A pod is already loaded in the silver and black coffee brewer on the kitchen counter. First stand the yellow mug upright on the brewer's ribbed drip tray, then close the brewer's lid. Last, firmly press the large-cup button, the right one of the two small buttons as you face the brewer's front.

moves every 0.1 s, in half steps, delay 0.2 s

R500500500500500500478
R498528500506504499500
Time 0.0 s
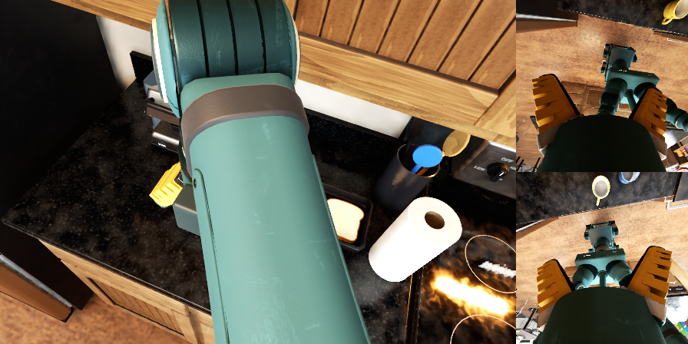C554 R499579293500600500593500464087e514553213 L409567303500600500593500464087e380551231

R493574504513510495500
R491602504518516491500
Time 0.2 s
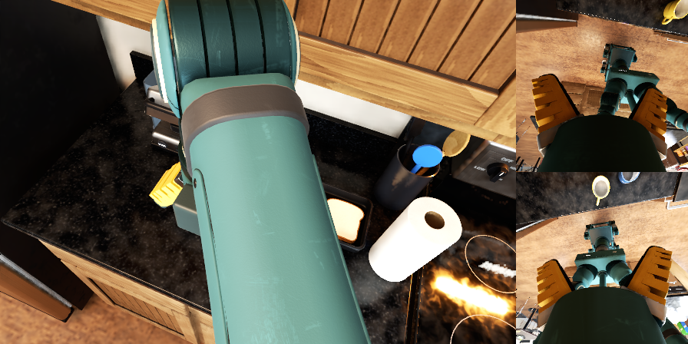C554 R498581293500600502593500463086e514553212 L409567303500600500593500464087e380551231

R491610504520518491500
R491606504518516491500
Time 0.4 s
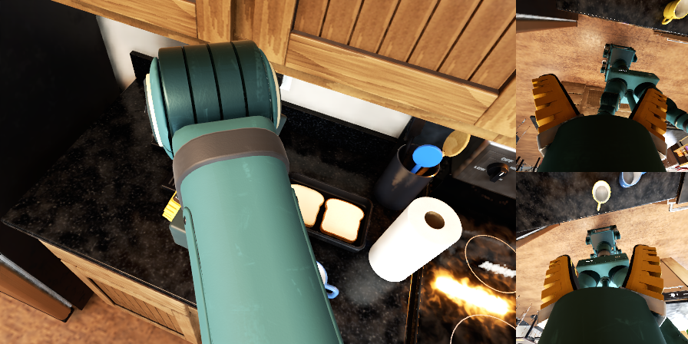C554 R497593294504600508591500458066e515553208 L409567303500600500593500464087e380551231

R493606504518516491500
R493612504518516491500
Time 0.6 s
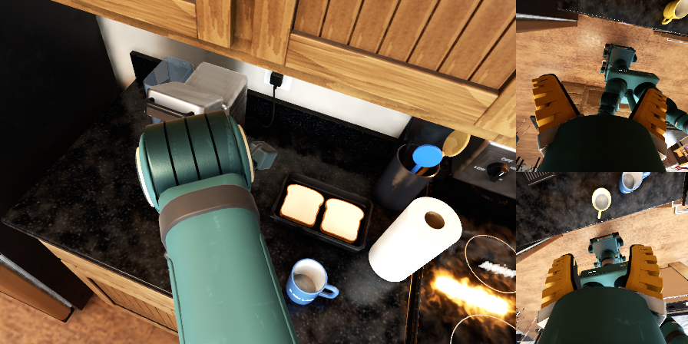C554 R497604294508599514588499452066e515552206 L409567303500600500593500464087e380551231

R492608502516516492500
R492610502516516490500
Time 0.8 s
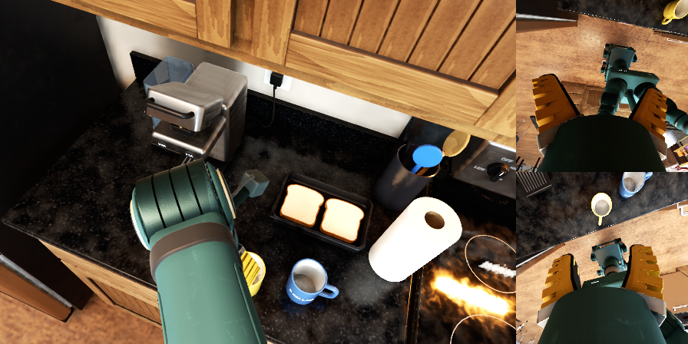C554 R496619295514597521584500446066e515552206 L409567303500600500593500464087e380551231

R493608504514516490500
R491610504514514490500
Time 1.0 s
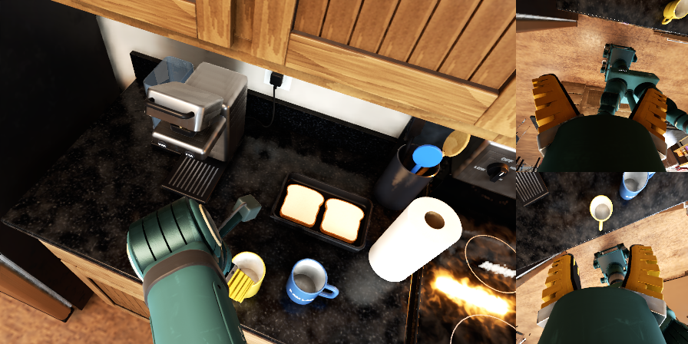C554 R495631295519595525580500441066e514552209 L409567303500600500593500464087e380551231

R493608504512514491500
R491608506512514491500
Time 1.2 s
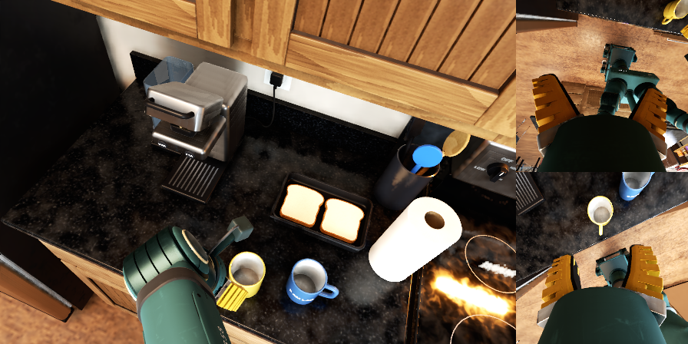C554 R494643295524593529577500436066e513553214 L409567303500600500593500464087e380551231

R492608508510514491500
R492608508508514492500
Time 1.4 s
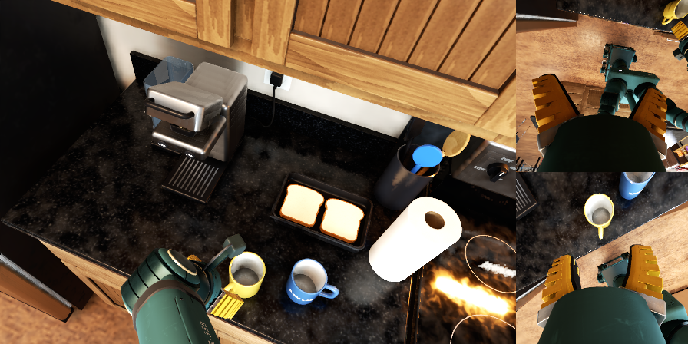C554 R493652296528591530574500433066e509555222 L409567303500600500593500464087e380551231

R492610510508512492500
R494580508507508494500
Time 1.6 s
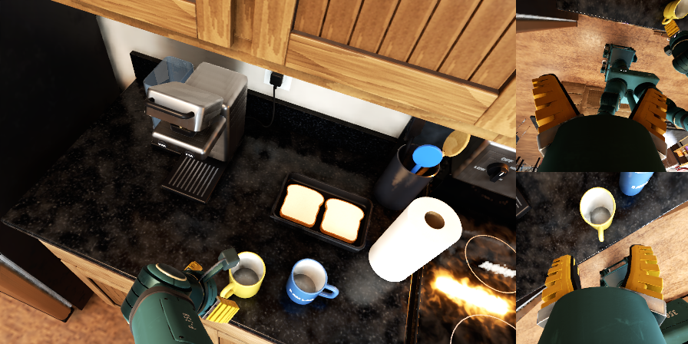C554 R492667297533589532570499428066e504558231 L409567303500600500593500464087e380551231

R499536502
hold
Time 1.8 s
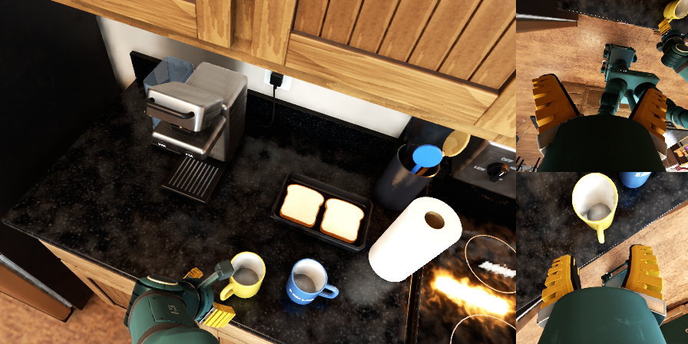C554 R492674298536588532568499427066e499562239 L409567303500600500593500464087e380551231

hold
hold
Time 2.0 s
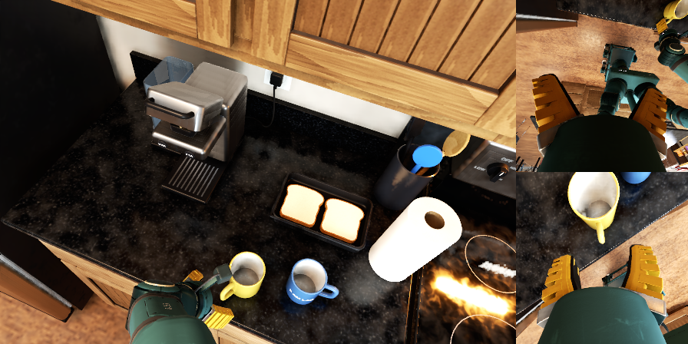C554 R492675298535588533568500427066e499562240 L409567303500600500593500464087e380551231

R499500502
hold
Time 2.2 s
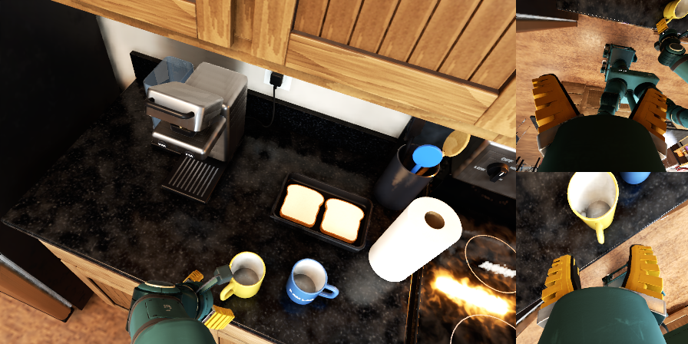C554 R492674298535588533568500427066e499562240 L409567303500600500593500464087e380551231

R499500502
hold
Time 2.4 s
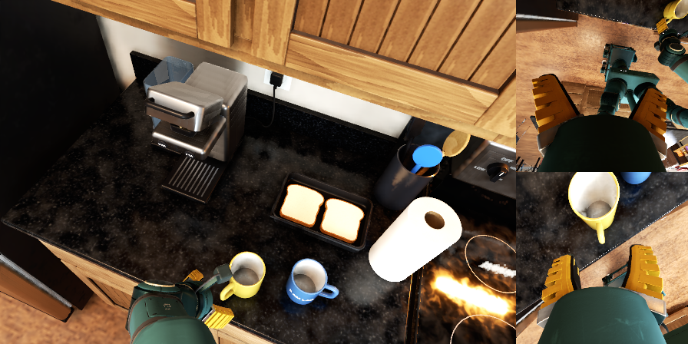C554 R492674298535588533568500427066e499562240 L409567303500600500593500464087e380551231

hold
hold
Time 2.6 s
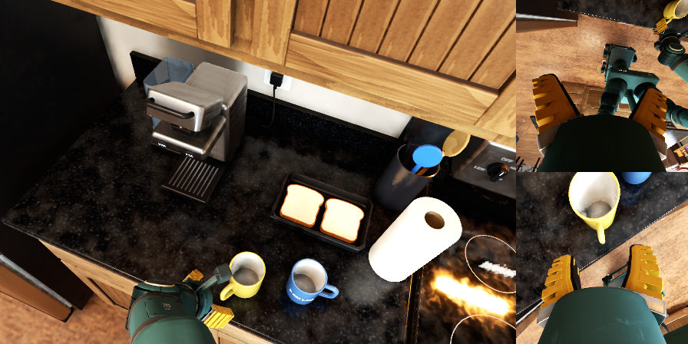C554 R492674298535588533568500427066e499563240 L409567303500600500593500464087e380551231

hold
R509530510500500500473
R515558519
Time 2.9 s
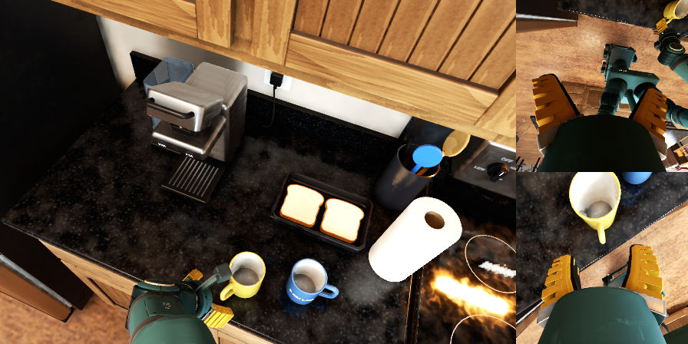C554 R492674298535588533568500427066e499563240 L409567303500600500593500464087e380551231

R517560520
R517550518
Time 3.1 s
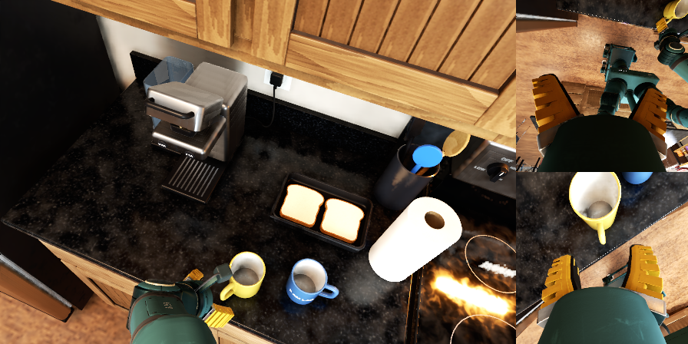C554 R493679299536588533568500427066e497566245 L409567302500600500593500464087e380551231

R516542515
R516536513
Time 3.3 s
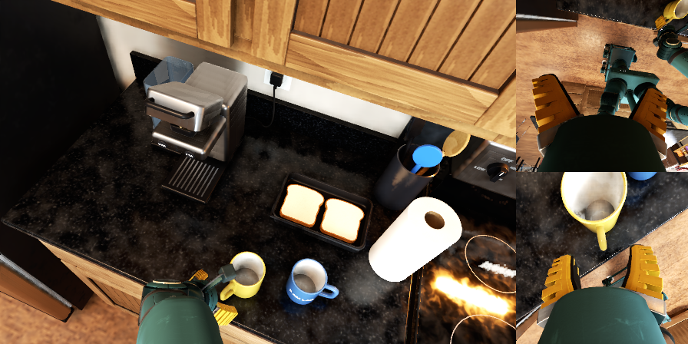C554 R495685302536588532568499427057e497570249 L409567303500600500593500464087e380551231

R508522508
hold
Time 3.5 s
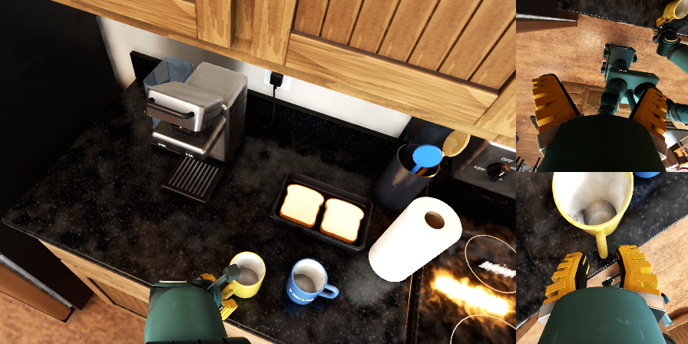C554 R496689303536588532568500427041e496573253 L409567303500600500593500464087e380551231

R500498500
R500500498502500500460
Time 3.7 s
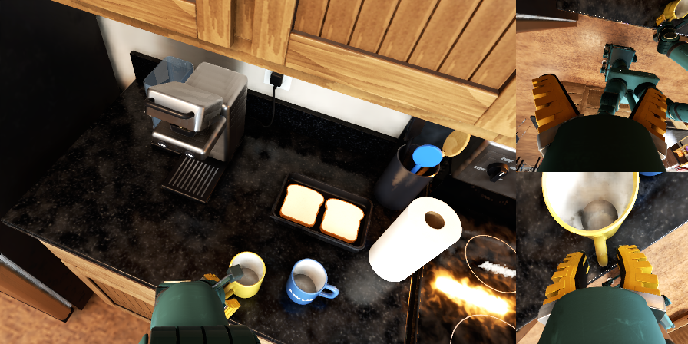C554 R497691304536588532568500427041e496573253 L409567303500600500593500464087e380551231

R500500500
hold
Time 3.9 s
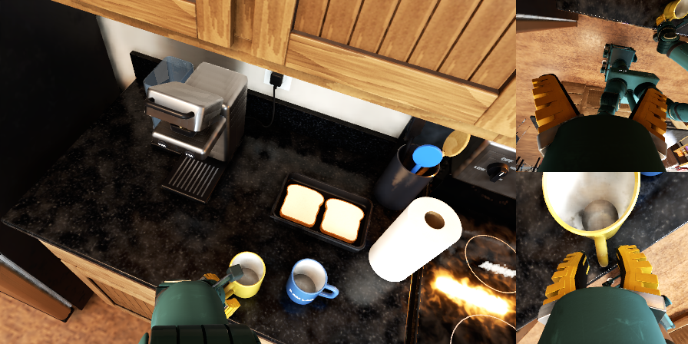C554 R497691304536587533568500427041e496573253 L409567303500600500593500464087e380551231

hold
hold
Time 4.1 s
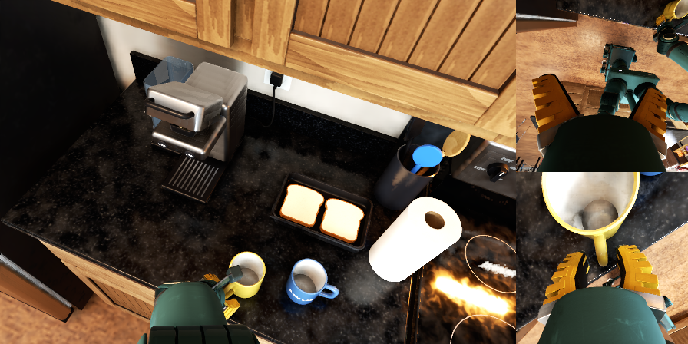C554 R497691304536587533568500427023e496573253 L409567303500600500593500464087e380551231

hold
hold
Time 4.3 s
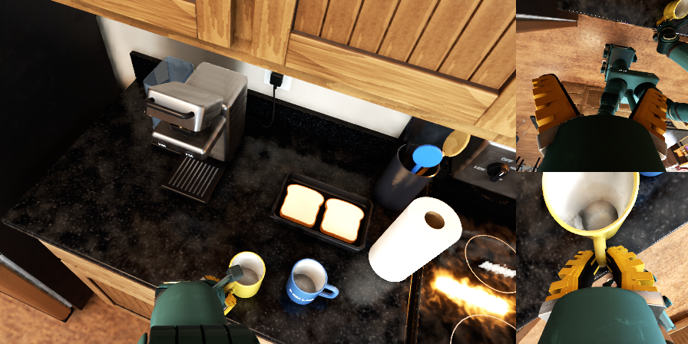C554 R497691304536587533568500427005e496573253 L409567303500600500593500464087e380551231

hold
R500476502503500497500
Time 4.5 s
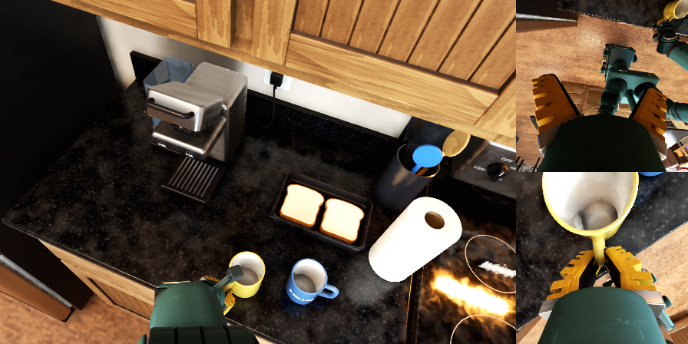C554 R497691304536587533568500427004e496573253 L409567303500600500593500464087e380551231

R499450504507500494500
R490438511508498492500
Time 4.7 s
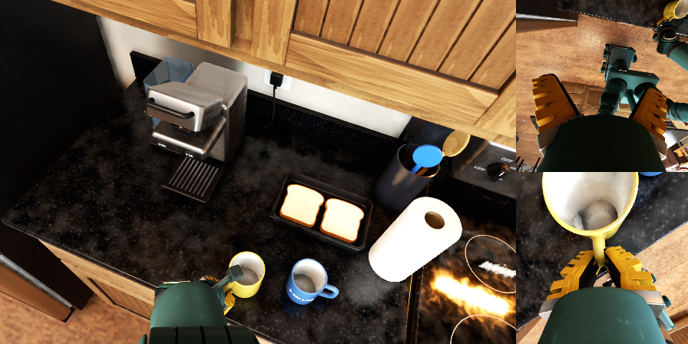C554 R497691304536587533568500427004e496572252 L409567303500600500593500464087e380551231

R479442522508494490500
R460462547504486493500
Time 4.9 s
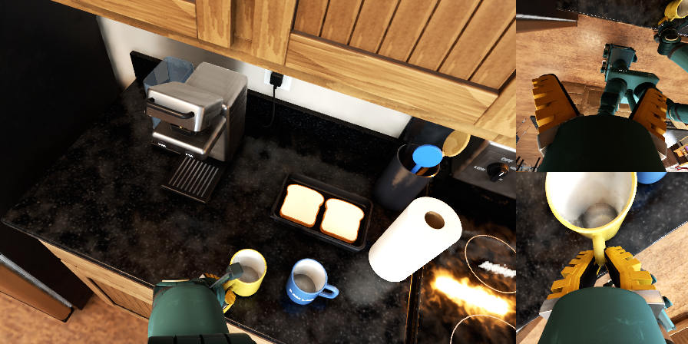C554 R496683305538585536568501427004e496569248 L409567303500600500593500464087e380551231

R445484567503480497500
R438496575502478500500
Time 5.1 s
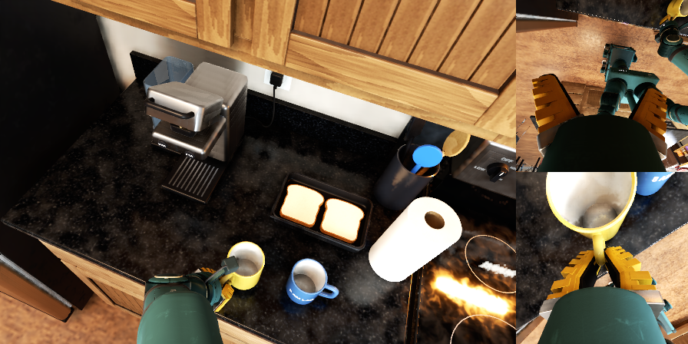C554 R494679308539584539570500429004e495568248 L409567302500600500593500464087e380551231

R436498574502478500500
R436498574502480500500
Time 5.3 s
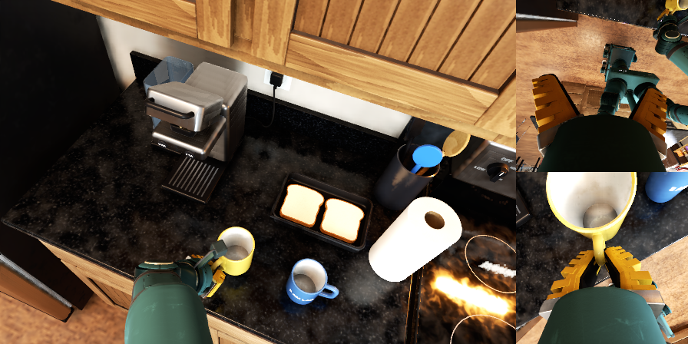C554 R488678316536583542576500435004e492571251 L409567303500600500593500464087e380551231

R433500577502478500500
R436500576502478500500
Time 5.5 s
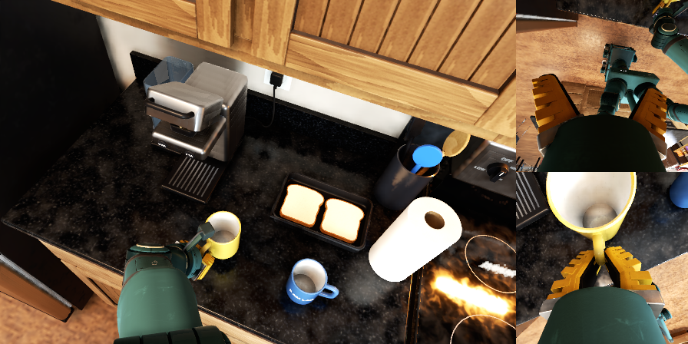C554 R481678324533583544581500441004e490574255 L409567303500600500593500464087e380551231

R436498576502478500500
R437498578504478499500
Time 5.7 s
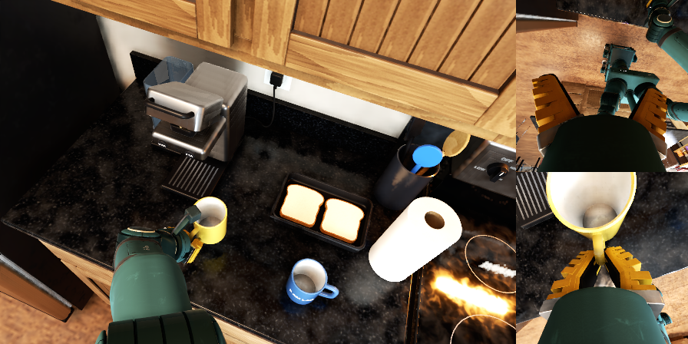C554 R472679334528584547586499449004e488578258 L409567303500600500593500464087e380551231

R441498577504480499500
R461498574502484501500e499550535
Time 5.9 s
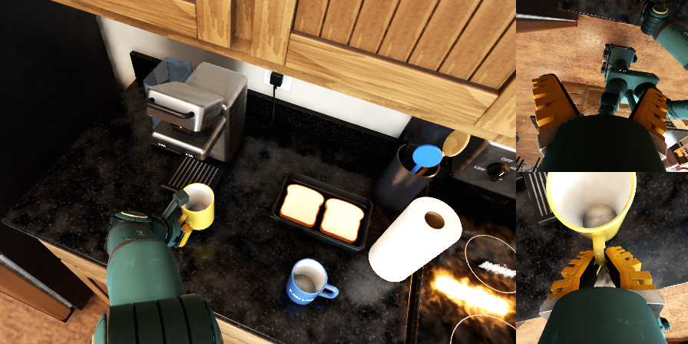C554 R467678341525584549589499455004e486583262 L409567303500600500593500464087e380551231

R480498567502488501500
R496498540
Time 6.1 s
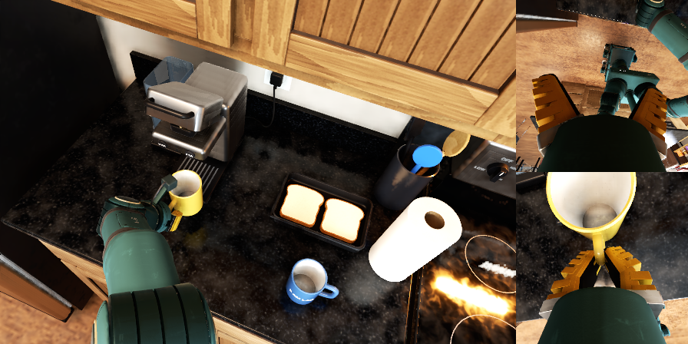C554 R461679349522583551592499461004e485589266 L409567303500600500593500464087e380551231

R499498513
hold
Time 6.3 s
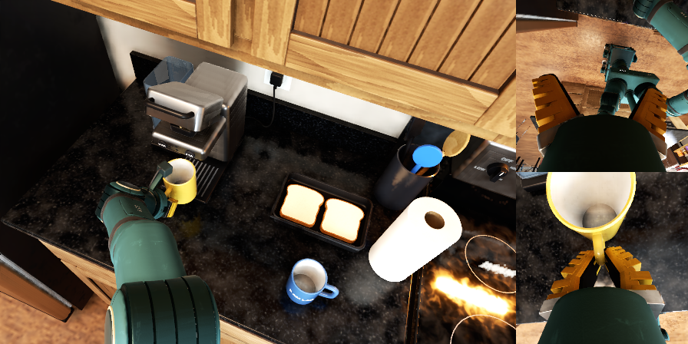C554 R460679355519584551593500464004e486593269 L409567303500600500593500464087e380551231

hold
hold
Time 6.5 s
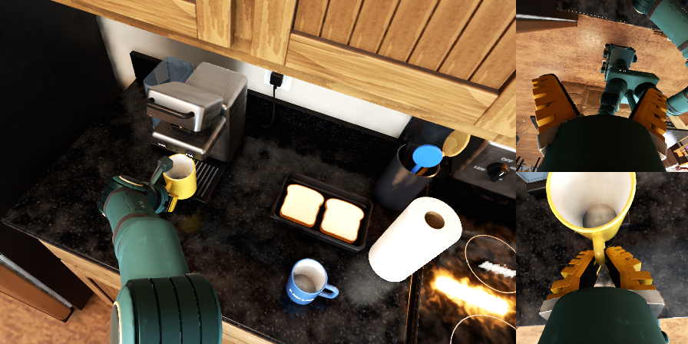C554 R460679356519583552593500465004e486593269 L409567303500600500593500464087e380551231

hold
hold
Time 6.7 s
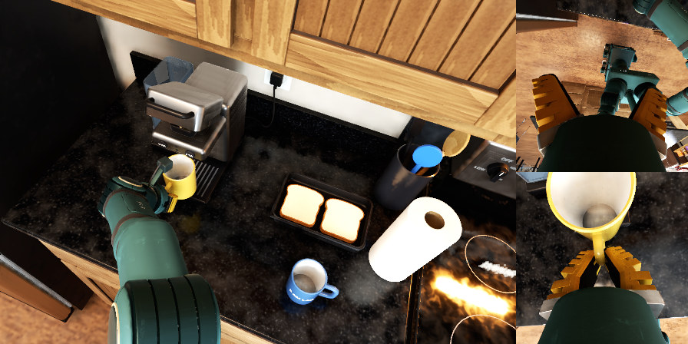C554 R460679356519583552593500465004e486593269 L409567303500600500593500464087e380551231

R502498500
R502498500
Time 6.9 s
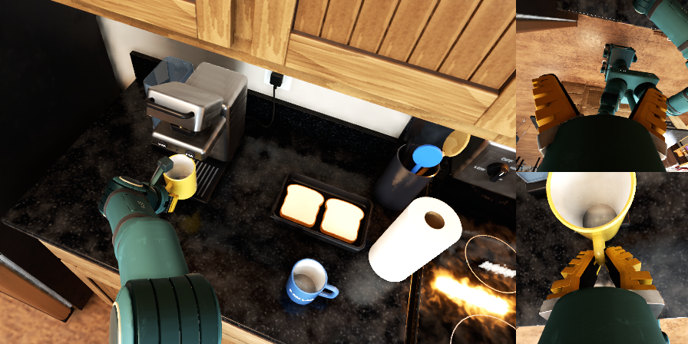C554 R460679356519583552593500464004e486593269 L409567303500600500593500464087e380551231

hold
hold
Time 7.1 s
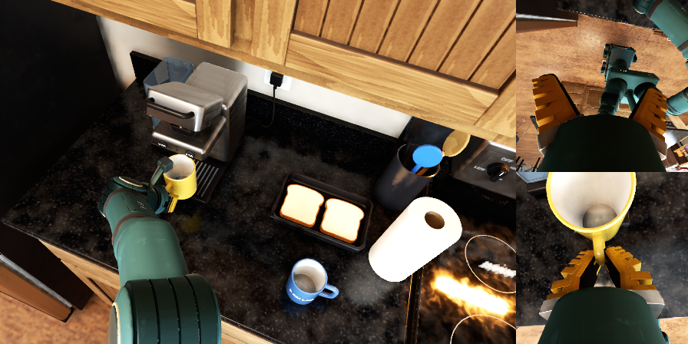C554 R460679356519583552593500464004e486593269 L409567303500600500593500464087e380551231

hold
R502500508
R506504517
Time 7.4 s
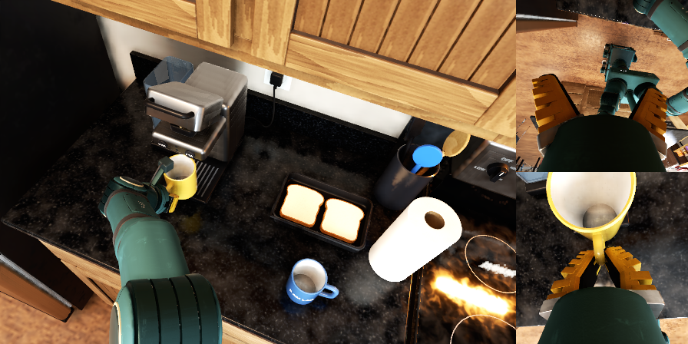C554 R460679356519583552593500464004e486593269 L409567303500600500593500464087e380551231

R512508532498500500500
R515508544
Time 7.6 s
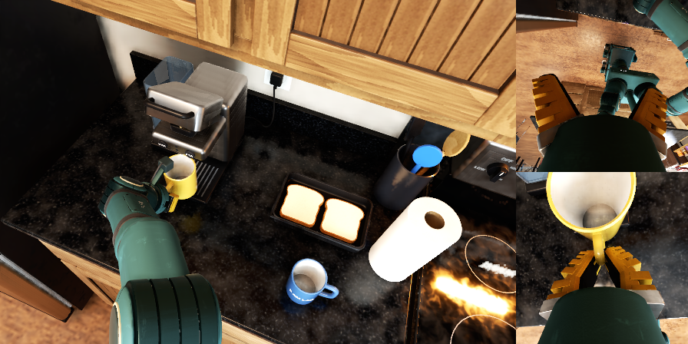C554 R460679357519583552593500464004e486594269 L409567303500600500593500464087e380551231

R515510550498500500500
R517512549
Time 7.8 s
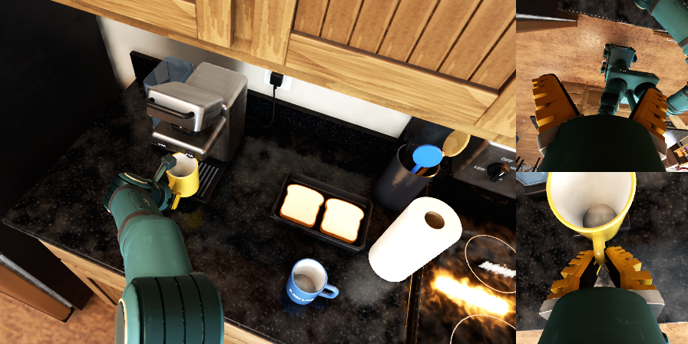C554 R462680361519584551593500464004e487599272 L409567303500600500593500464087e380551231

R512508538500498500500
R510506524500500502500
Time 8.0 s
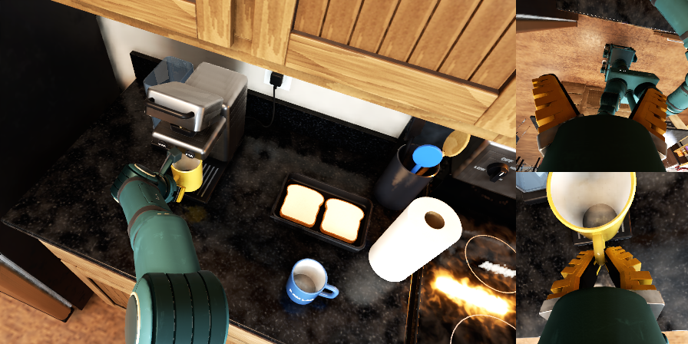C554 R464681366519585549593500464004e487604274 L409567303500600500593500464087e380551231

R505508511
R501514504502500500500
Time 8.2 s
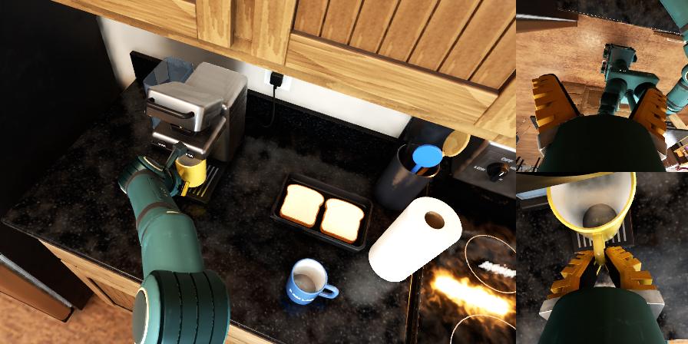C554 R465683371518585549594500465004e488608276 L409567303500600500593500464087e380551231

R498514500
R498512500
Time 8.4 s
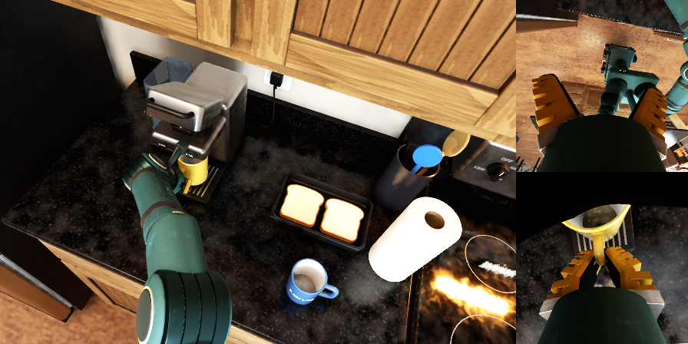C554 R466684371518585549593501464004e488609276 L409567303500600500593500464087e380551231

R500508500
R501502498500500500500
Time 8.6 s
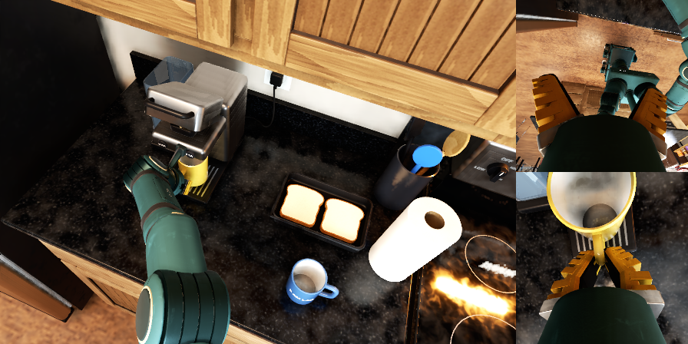C554 R465686371518585549594500465004e487610276 L409567303500600500593500464087e380551231

hold
R500500500
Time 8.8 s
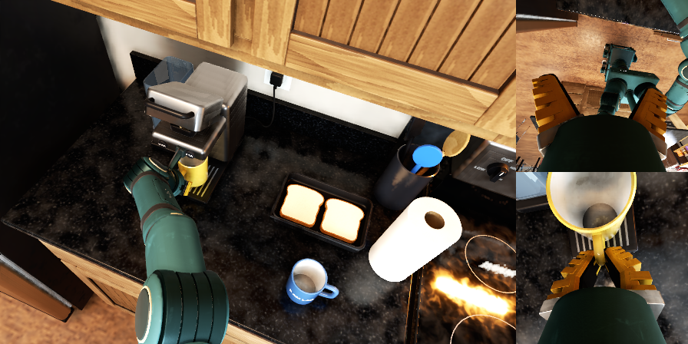C554 R465686371518585549594500465004e487610276 L409567303500600500593500464087e380551231

hold
R500502500500500500533
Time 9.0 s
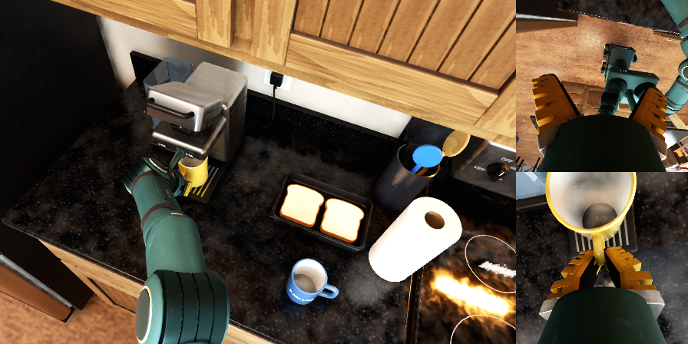C554 R466686371518585549594500465004e487610276 L409567303500600500593500464087e380551231

hold
hold
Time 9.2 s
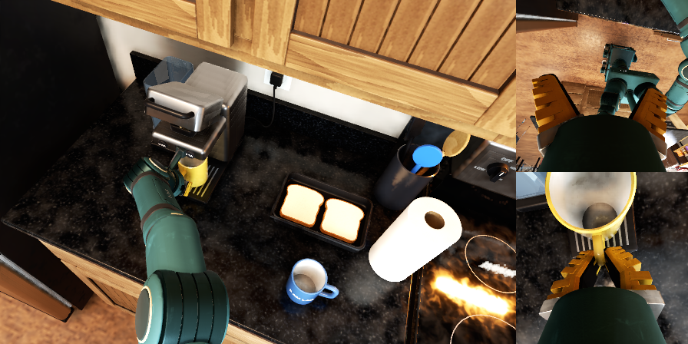C554 R465686371518585549594500465004e487610276 L409567303500600500593500464087e380551231

hold
R500500500
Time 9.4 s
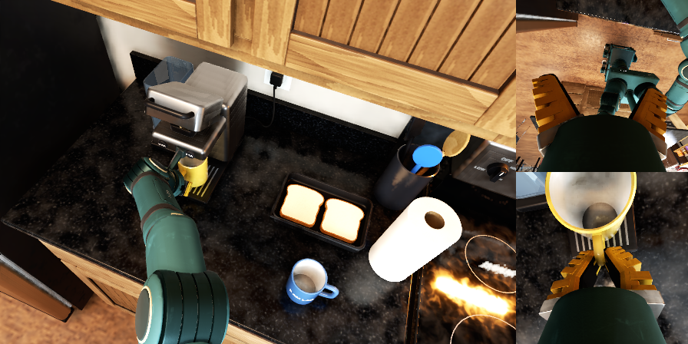C554 R465687371518585549594500465022e487610276 L409567303500600500593500464087e380551231

hold
R499498496500500500540
